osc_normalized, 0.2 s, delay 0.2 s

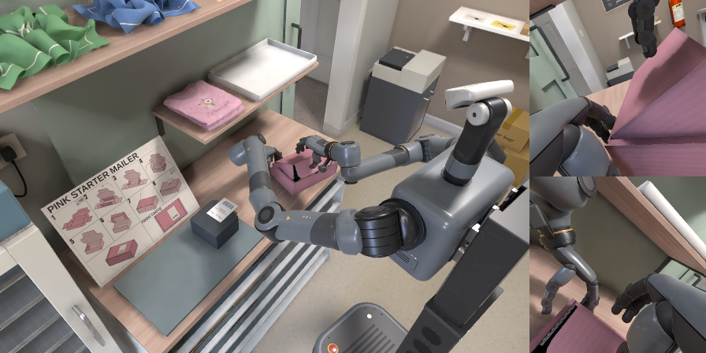R 552 -19 996, 40 -2 -92, 91 -5 40, 57, tips 16 7 123, 27 80 125, 6 80 124, -16 80 121. L 655 44 902, -16 -29 -94, -44 88 -19, 60, tips 17 -8 123, 27 -85 124, 6 -85 125, -16 -85 121. Base. Camera -167 750 1933, 55 -44 -71, -62 -78 0

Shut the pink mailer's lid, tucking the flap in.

[0.000, 0.000, 0.000, 0.000, 0.000, 0.000, 0.20, 0.000, 0.015, 0.000, 0.000, 0.000, 0.000, 0.000, 0.000, 0.000, 0.000, 0.000, 0.000, 0.000, 0.000, 0.000, 0.000, 0.000, 0.000, -0.24, 0.000, 0.000, 0.000, 0.000, 0.003, 0.006, 0.000, 0.000, 0.000, 0.000, 0.000, 0.000, 0.000, 0.000, 0.000]
